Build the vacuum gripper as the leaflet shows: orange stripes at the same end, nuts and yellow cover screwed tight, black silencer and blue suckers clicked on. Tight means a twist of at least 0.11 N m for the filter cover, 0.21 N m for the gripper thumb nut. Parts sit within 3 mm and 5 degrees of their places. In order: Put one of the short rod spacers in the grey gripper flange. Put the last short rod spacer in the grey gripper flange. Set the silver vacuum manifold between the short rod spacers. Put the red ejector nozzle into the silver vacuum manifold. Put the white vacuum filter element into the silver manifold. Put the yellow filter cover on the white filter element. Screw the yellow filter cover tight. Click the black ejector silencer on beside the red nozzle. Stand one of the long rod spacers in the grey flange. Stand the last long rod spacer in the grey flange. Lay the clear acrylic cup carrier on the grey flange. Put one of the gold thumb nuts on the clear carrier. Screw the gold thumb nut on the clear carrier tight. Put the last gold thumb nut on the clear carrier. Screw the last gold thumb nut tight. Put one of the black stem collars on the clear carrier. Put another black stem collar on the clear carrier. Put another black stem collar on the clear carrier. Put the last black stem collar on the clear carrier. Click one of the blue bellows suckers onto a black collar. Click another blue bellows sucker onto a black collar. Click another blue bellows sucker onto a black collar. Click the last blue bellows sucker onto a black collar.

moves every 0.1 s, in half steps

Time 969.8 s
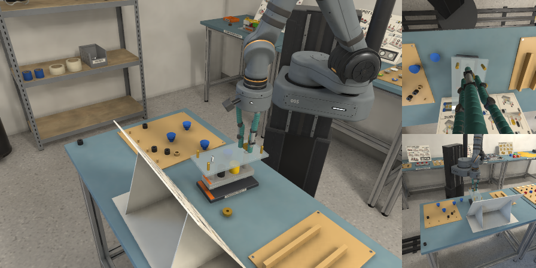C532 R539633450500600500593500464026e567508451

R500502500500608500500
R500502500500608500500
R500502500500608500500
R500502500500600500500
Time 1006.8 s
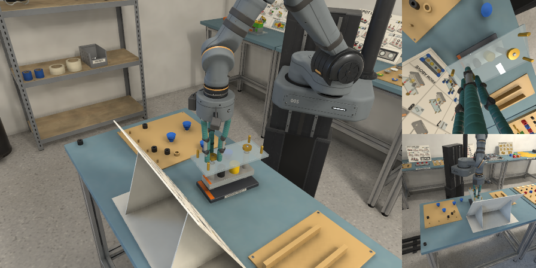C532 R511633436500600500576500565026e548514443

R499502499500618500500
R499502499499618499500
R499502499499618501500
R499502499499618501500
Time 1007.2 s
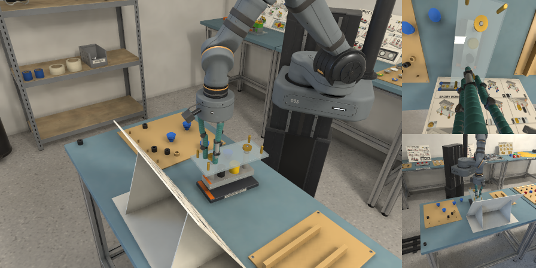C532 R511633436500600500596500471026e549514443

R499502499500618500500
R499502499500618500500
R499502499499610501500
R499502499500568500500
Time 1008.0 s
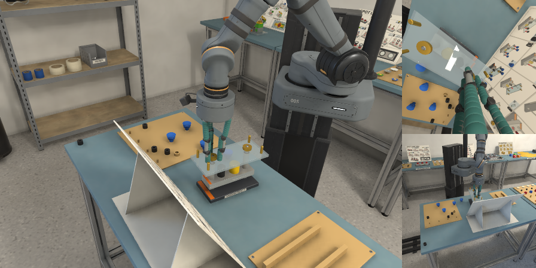C532 R511634436500600500530500405026e549515443

R499502499500486500506
R499502499500448500500e503504500
R500500500500408500500
R501498501500392500500
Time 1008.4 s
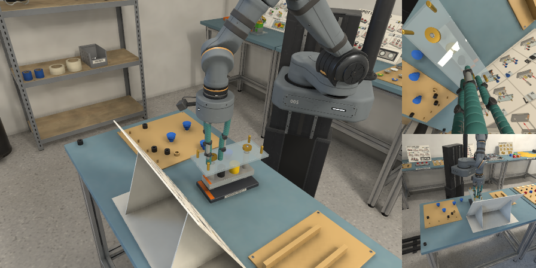C532 R511634436500600500563500422032e549516443

R500498500500390500500
R500500500500390500500
R500500500500390500500
R500500500500390500500
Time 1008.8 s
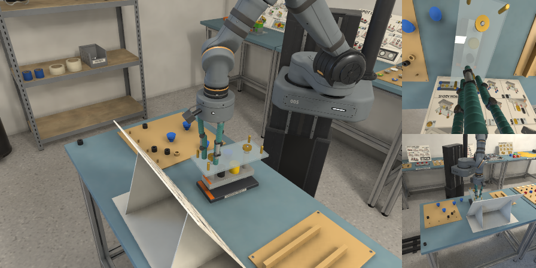C532 R511634436500600500599500484032e549514443

R500500500500390500500
R500500500500388500500
R500500500500388500500
R500500500500390500500
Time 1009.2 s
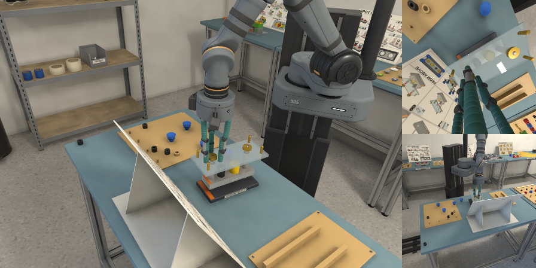C532 R511634436500600500570500571032e547513443

R499500501500390500500
R500502500500390500500e497504500
R500500500500390500500
R503500500500390500500
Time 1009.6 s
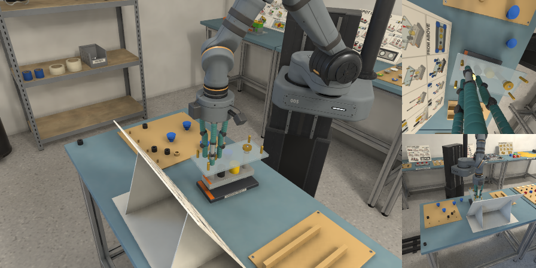C532 R511634436500600500494500600032e547513443

R500500500500390500500
R497500500501390501500
R499500501501388501500
R501500501501390499500
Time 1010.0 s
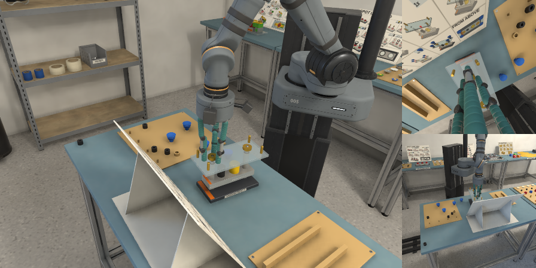C532 R511634436499600500422500562032e546512443

R500500500501390499500
R500500500500390500500
R500500500500398500500
R500500500500436500500
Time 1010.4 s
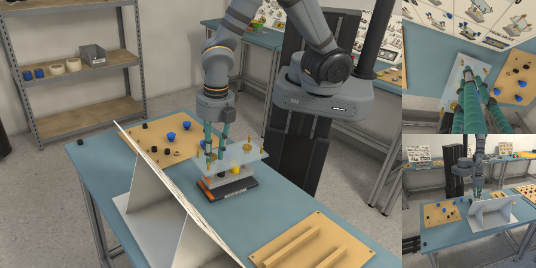C532 R511634436500600500401500486032e544511443

R500500500500484500487
R500500500500544500500
R500500500500590500500
R500500500500610500500
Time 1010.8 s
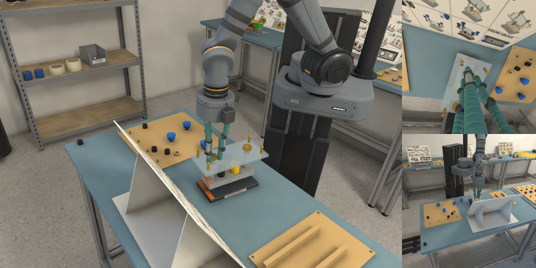C532 R511634436500600500400500500027e544511443

R500500500500614500500
R499500499499612499500
R499500499499612499500
R499500499500612500504
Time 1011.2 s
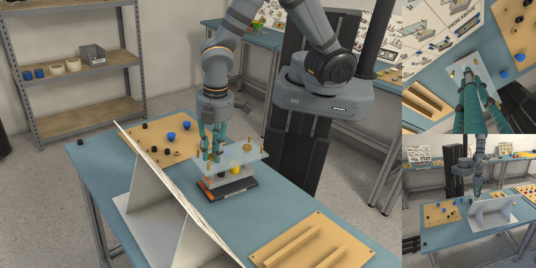C532 R511634436500600500442500582026e545512443

R499500499500612500500
R499500499499612501500e513506502
R499500499500612500500
R499500499500612500500
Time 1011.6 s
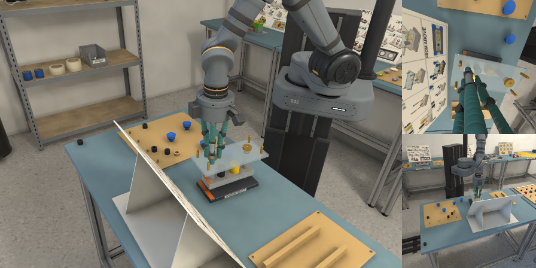C532 R511634436500600500513500599026e547513442

R499500499499612501500
R499500499500612500500
R499500499500614500500
R499500499499614501500
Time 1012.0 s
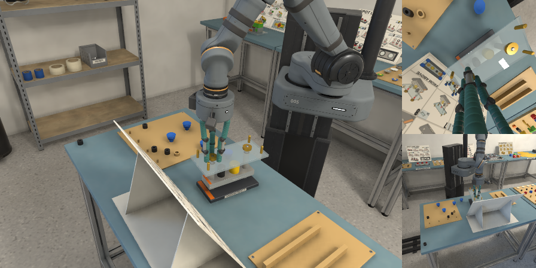C532 R511634436500600500589500546026e548514443

R499500499500612500500
R499500499500612500500
R499500499500612500500
R499500499500612500500
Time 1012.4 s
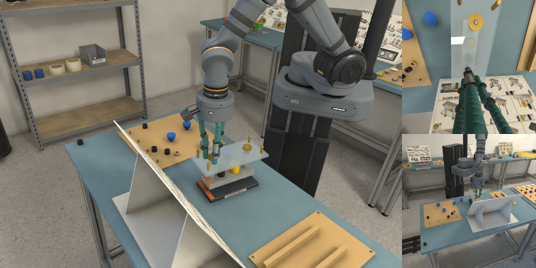C532 R511634436500600500596500474026e548515443

R499500499500612500500
R499500499500612500500
R499500499500604500500
R499500499500566500500
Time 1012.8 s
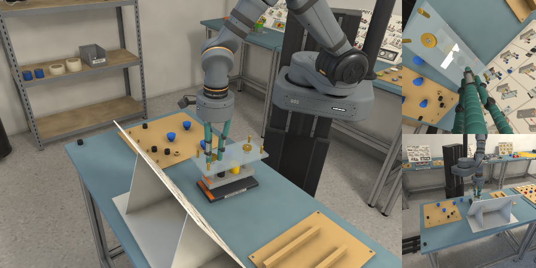C532 R511634436500600500536500407026e549515443

hold
hold
hold
R499500499500496500510
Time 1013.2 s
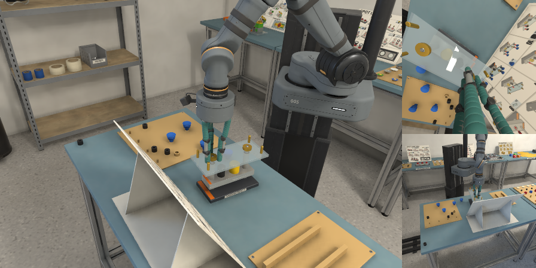C532 R511634436500600500526500404026e549516443

R499500499500486500506
R499500499500448500500
R499500499500408500500
R499500499500390500500e503498500
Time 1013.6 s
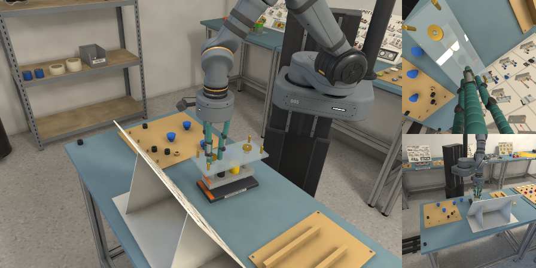C532 R511634436500600500568500426032e549515443

R501500501500388500500
R501500501500388500500
R501500501500390500500
R500502500500390500500
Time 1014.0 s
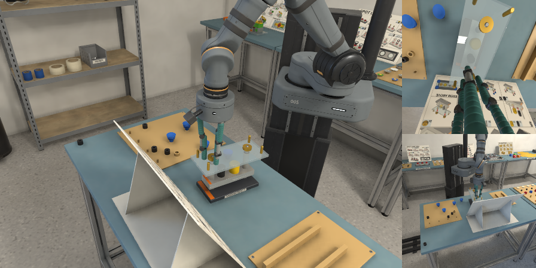C532 R511634436500600500600500501032e548515443

R500500500500390500500
R500500500500390500500
R500500500500390500500
R500500500500388500500
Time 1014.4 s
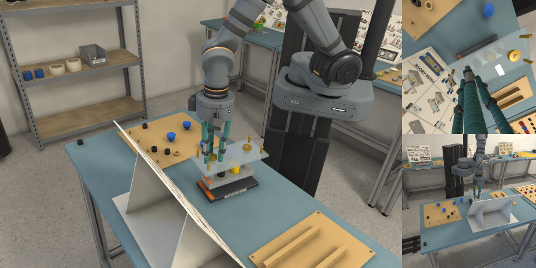C532 R511634436500600500573500568032e547514442

R500500500500388500500
R500500500500390500500e497502500
R500500500500390500500
R501500501500390500500
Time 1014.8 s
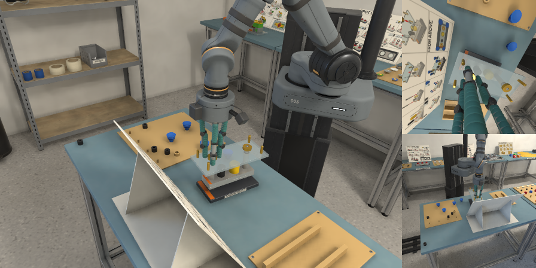C532 R511634436500600500498500600032e547513443

R500500500500390500500
R497500500500390500500
R500500500500390500500
R501500501500390500500
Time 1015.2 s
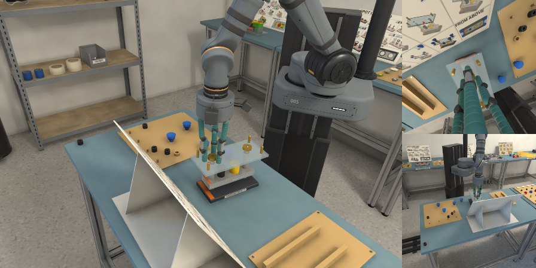C532 R511634436500600499418500557032e545512443

R500500500501390501500
R500500500501390501500
R500500500501396499500
R500500500501436499500
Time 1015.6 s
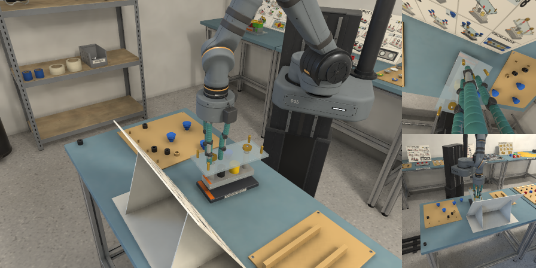C532 R511634436500600500401500483032e544511443

R500500500500486500487
R500500500500544500500
R500500500500590500500
R500500500500608500500
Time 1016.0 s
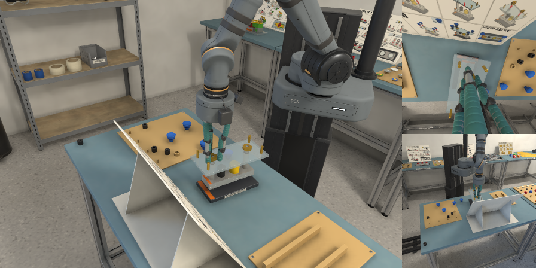C532 R511634436500600500403500524026e544511443

R500500500500612500500
R499500499499612501500
R499500499499612501500e511508500
R499500499500612500504
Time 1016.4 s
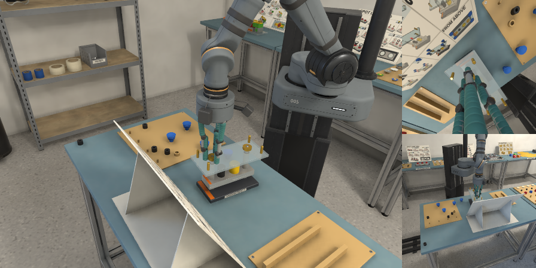C532 R511634436500600500454500589026e546513442

R499500499499612501500
R499500499497612500500
R499500499500610500500
R499500499500612500500
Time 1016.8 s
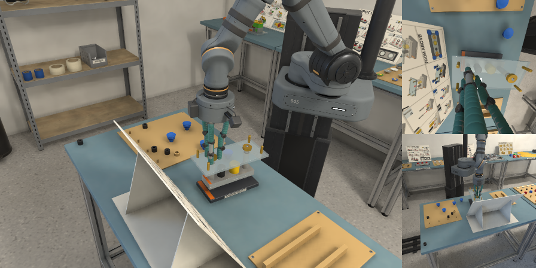C532 R511634436500600500526499597026e547514442

R499500499499612501500
R499500499499610501500
R499500499499612501500
R499500499499612501500
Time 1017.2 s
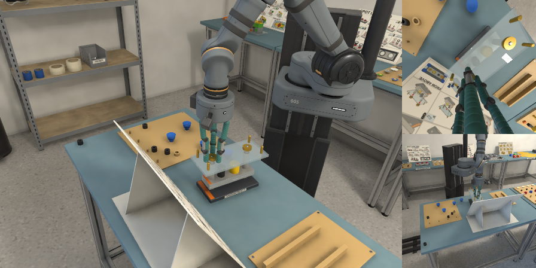C532 R511634436500600500594500535026e548514442

R499500499499612501500
R499500499500612500500
R499500499500610500500
R499500499499610501500
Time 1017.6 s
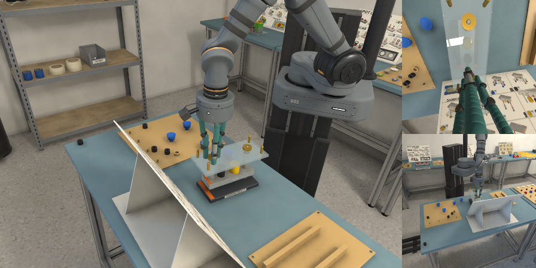C532 R511634436500600500588500453026e548515442

R499500499499612501500
R499500499500612500500
R499500499500604500500
R499500499500564500500
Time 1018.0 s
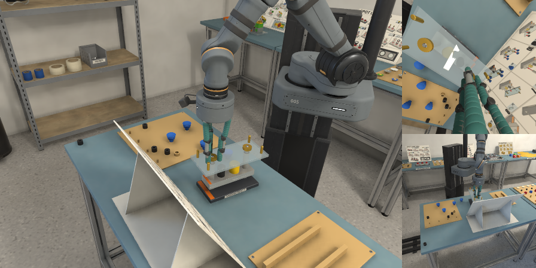C532 R511634436500600500535500407026e549516443

R499500499500522500500
hold
hold
R499500499499496501510
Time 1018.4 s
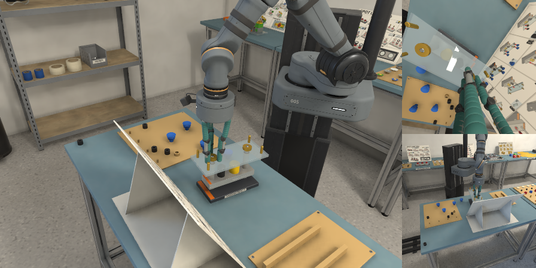C532 R511634436500600500526500403026e549516443

R499500499499486501506
R499500499500448500500
R499500499500408500500e501504499
R499500499500390500500
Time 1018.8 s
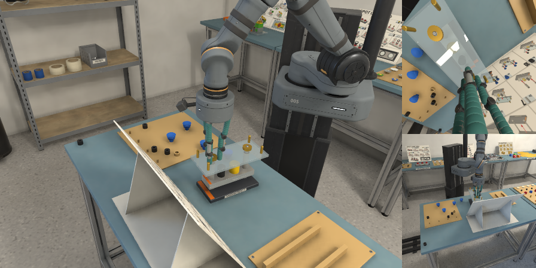C532 R511634436500600500567500426029e549516443

R500502500500388500500
R500502500500388500500
R500500500500390500500
R501500501500390500500
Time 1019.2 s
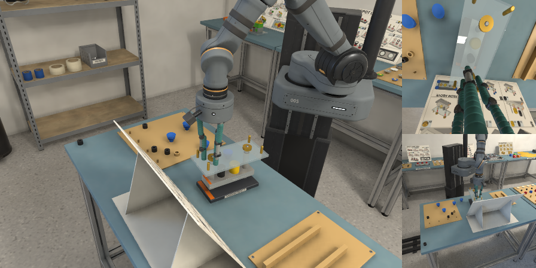C532 R511634436500600500600500490032e548515442

R501500501500390500500
R500500500500388500500
R500500500500388500500
R500500500500390500500
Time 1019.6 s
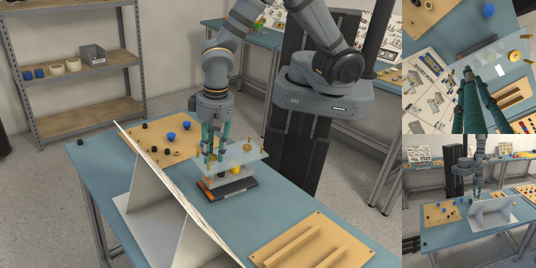C532 R511634436500600500573500568032e547514442

R500500500500390500500
R500500500500390500500
R500500500500390500500
R500500500500390500500
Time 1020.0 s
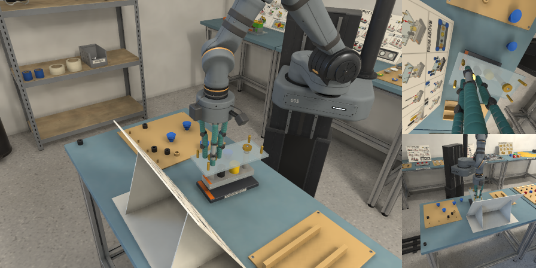C532 R511634436499600500488500599032e546513442

R500500500500390500500e499500501
R500500500500390500500
R501500501500390500500
R500500500501390499500
